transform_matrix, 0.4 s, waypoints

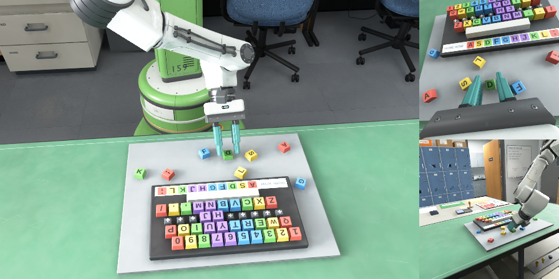R 696 -19 39, 66 -7 -75, -10 -99 0, 33. Base. Camera 1290 -223 722, -67 18 -72, 26 97 0
matrix: 0.745 -0.103 0.659 0.696 -0.078 -0.995 -0.067 -0.019 0.663 -0.001 -0.749 0.039; gripper: 0.033
base: 0.000 0.000 0.000

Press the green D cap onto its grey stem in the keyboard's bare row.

matrix: 0.744 -0.104 0.661 0.696 -0.078 -0.995 -0.068 -0.018 0.664 -0.001 -0.748 0.038; gripper: 0.013
base: 0.001 0.000 0.000
